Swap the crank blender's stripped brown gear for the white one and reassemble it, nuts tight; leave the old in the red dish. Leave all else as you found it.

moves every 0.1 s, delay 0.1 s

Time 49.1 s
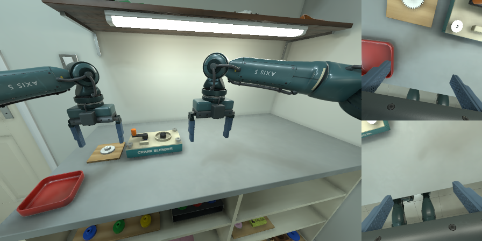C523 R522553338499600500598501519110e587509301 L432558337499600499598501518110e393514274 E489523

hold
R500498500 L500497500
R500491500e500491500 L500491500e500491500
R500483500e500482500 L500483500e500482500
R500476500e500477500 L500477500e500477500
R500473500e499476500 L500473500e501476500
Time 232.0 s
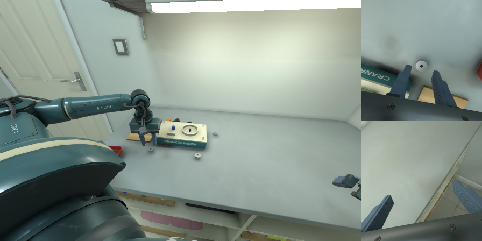C534 R605574279557571542559500419110e622540199 L462598350500600500400500502039e395540316 E539534

L500512501
L500524502
L500526501
L500519501
L500510500
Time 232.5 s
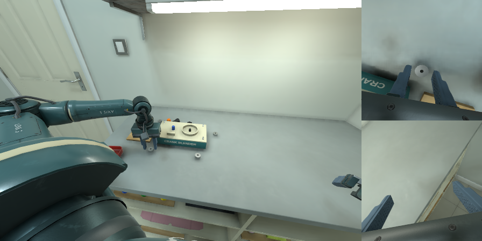C534 R605574279557571542559500419110e622540199 L462606350500600500400500503039e396541317 E539534

hold
hold
L500500500500500500462
hold
hold
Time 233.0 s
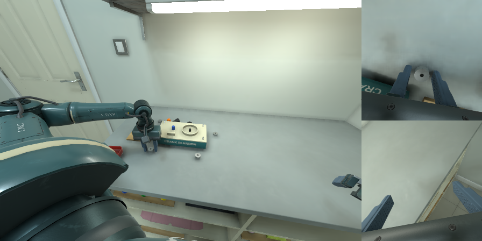C534 R605574279557571542559500419110e622540199 L462609350500600500400500503035e396541317 E539534

hold
hold
hold
L500486500499484500500
L500472500499467500500
L501462501500455500500
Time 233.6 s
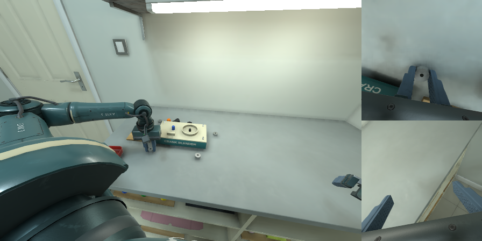C534 R605574279557571542559500419110e622540199 L462607350500600500400500495024e396541317 E539534

L502461503500450500500
L506467509499448500500
L511476516499447500500
L517486524499447500500
L520494529499449500500
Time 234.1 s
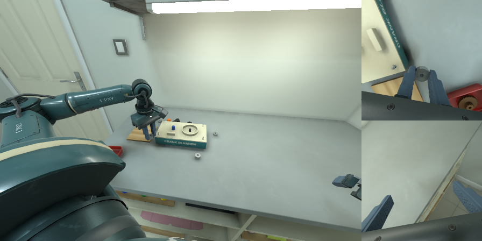C534 R605574279557571542559500419110e622540199 L465589354500600500442500419024e398541320 E539534

L519500528500454500500
L515503523500463500500e518502516
L509502513500478500500
hold
L500501500501499500500
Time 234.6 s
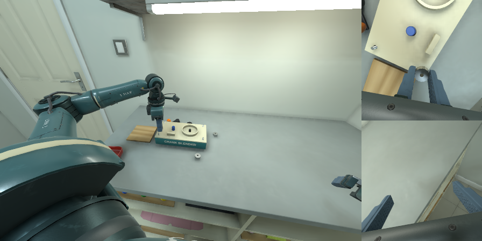C534 R605575279557571542559500419110e622540199 L473589366500600499509499400024e409544330 E539534

hold
hold
L494503499500504500500e496505497
L490506498500507500500
L492508498500506500500
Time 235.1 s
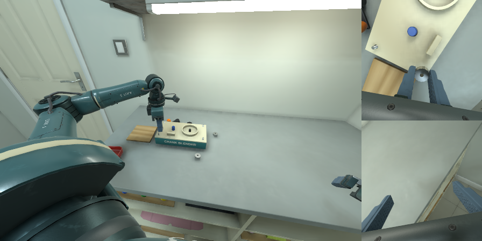C534 R605574279557571542559500419110e622540199 L473589366500600500510500400024e408544329 E539534

L497508499
L499509500
L500507500
L500504500
hold
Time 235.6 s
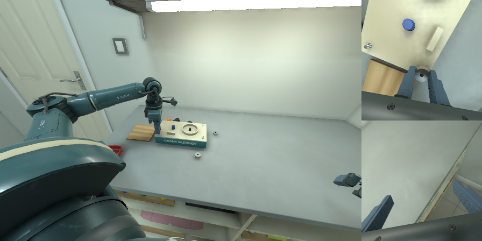C534 R605573279557571542559500419110e622539199 L471592366500600500504500400024e406544327 E539534

hold
hold
L500503500
L500506500500504500500
L500505500500525500500
L500502500500547500500
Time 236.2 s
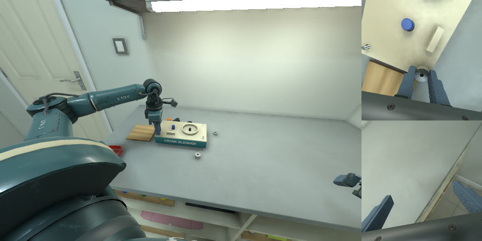C534 R605573279557571542559500419110e622539199 L471594366500600500502500400024e406544327 E539534

L500501500500558500500
L500501500501562500500
L500501500501562500500
L500501500501562500500
L500501500501562500500
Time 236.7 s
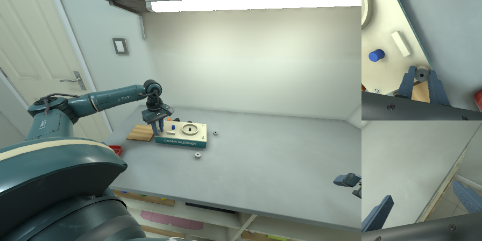C534 R605573279557571542559500419110e622539199 L471594366500600500424500435024e406544328 E539534

L500501500501561500500
L500501500501562500500
L500501500501561500500
L500501500500561500500
L500501500500561500500e499497501
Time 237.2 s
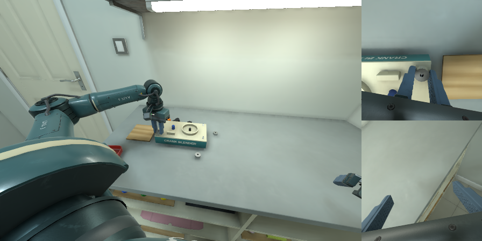C534 R605573279557571542559500419110e622539199 L471594366500600500414500551024e406545328 E539534

L500501500500562500500
L500501500500562500500
L500501499501561500500
L500501499501562500500
L500501499500562500500
